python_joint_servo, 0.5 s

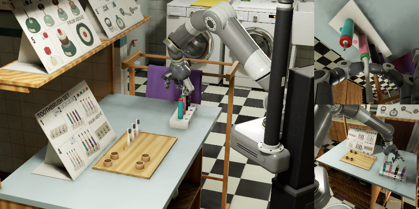R joints -33 39 -32 91 -14 57 -10, 682 19 1009, 14 -30 -94, 99 5 13, 7, tips 0 -17 157, 30 100 175, 0 14 158, -30 101 174. Torso joints 789. Camera -1172 1296 1867, 79 -48 -38, -52 -86 0
arm.servo_j([-0.572, 0.676, -0.559, 1.596, -0.245, 0.988, -0.170])
arm.gripper.move(0.007)
arm.move_thumb(0.000, -0.017, 0.157)
arm.move_index(0.030, 0.100, 0.175)
arm.move_middle(0.000, 0.014, 0.158)
arm.move_ring(-0.030, 0.101, 0.174)
torso.move(0.789)

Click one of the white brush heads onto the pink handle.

arm.servo_j([-0.575, 0.664, -0.561, 1.592, -0.255, 1.008, -0.177])
arm.gripper.move(0.000)
arm.move_thumb(0.000, -0.009, 0.153)
arm.move_middle(0.000, 0.000, 0.152)
